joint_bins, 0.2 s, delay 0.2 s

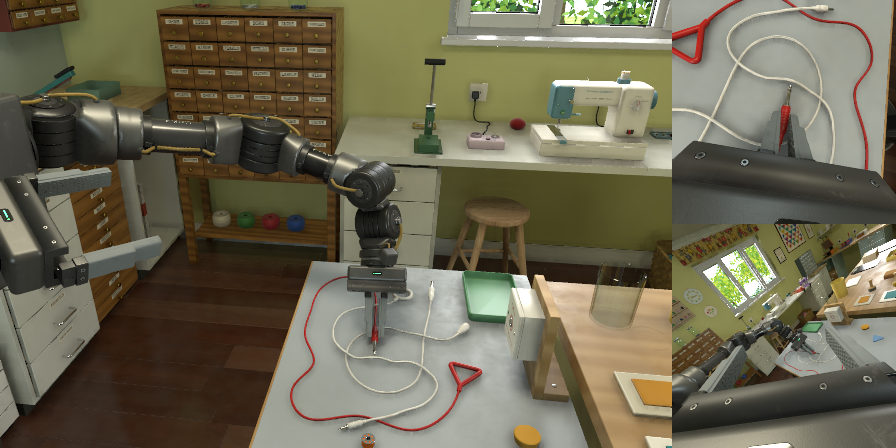R joints 78 36 -53 143 -45 -33 -46, 442 2 1231, 46 89 -8, 82 -45 -34, 110. L joints 76 48 -90 56 -60 31 -152, 617 398 841, 16 -57 -81, -96 -27 0, 11. Torso joints 723. Camera 826 -407 1468, -30 85 -44, 94 34 0

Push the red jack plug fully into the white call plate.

128 128 128 128 128 128 128 255 120 133 143 144 138 106 161 0 128
